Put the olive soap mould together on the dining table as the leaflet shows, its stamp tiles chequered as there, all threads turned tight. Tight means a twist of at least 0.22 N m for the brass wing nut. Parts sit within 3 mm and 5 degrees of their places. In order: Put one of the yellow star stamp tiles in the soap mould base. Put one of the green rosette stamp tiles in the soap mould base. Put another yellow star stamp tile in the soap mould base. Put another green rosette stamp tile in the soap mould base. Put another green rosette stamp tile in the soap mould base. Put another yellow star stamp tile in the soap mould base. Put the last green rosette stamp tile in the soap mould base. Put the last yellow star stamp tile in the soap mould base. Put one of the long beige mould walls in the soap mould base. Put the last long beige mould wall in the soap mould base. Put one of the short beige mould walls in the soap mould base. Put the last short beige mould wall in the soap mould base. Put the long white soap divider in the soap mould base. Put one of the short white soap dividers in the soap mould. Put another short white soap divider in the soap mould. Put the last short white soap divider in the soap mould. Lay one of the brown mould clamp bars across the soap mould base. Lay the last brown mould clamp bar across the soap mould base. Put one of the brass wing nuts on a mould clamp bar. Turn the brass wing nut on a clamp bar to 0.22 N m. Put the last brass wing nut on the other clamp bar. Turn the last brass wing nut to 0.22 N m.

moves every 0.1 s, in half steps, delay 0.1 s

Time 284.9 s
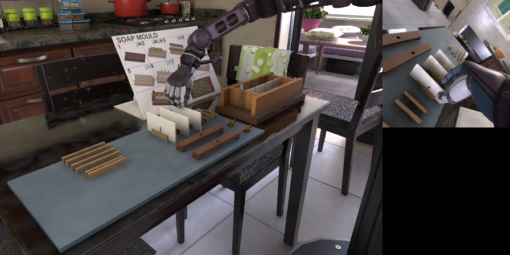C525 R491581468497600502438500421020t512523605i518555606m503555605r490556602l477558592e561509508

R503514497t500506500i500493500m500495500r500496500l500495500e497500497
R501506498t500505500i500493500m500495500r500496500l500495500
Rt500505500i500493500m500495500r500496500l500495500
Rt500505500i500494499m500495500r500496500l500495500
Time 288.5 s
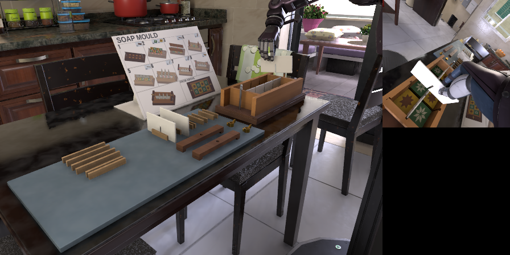C525 R575560530506600493443498418000t513531605i519544606m503544605r490542603l477540592e632490521

R499512498
R497506497
R497502497
hold
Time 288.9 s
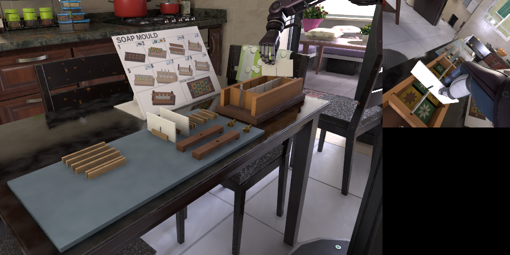C525 R575562531507600493443498418000t513531605i519544606m503544605r490542603l477540592e632491521

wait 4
R497500497
hold
hold
hold
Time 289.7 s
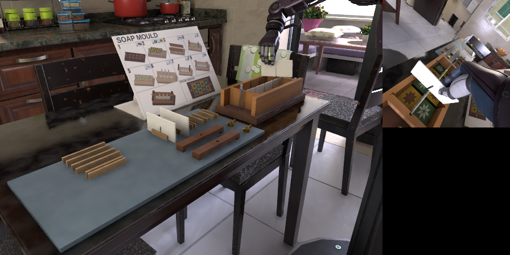C525 R574563531507600493443498418000t513531605i519544606m503544605r490542603l477540592e632491521

Rt501509497i499495498r500497498
hold
hold
R498500499502504499500
R498502499502506501500
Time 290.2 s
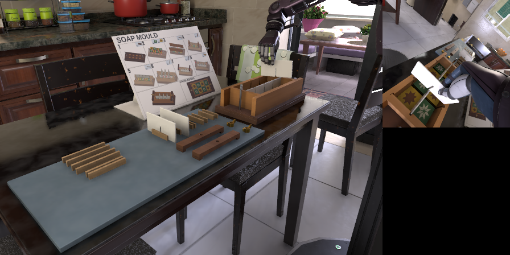C525 R574563531507600493442498418001t513530605i518543606m503544605r489540602l477540592e632491521

R498504499502506501500
R496506499502508501500
R495504497502508501500
R497504497502506501500
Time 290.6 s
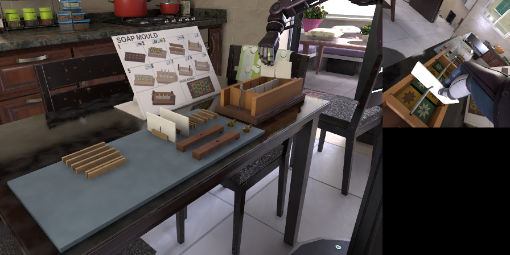C525 R574564531505600495438499422001t513530605i518543606m503544605r489540602l477540592e633491521

R499506498
R499508498
R494506500
R492502500500498500500
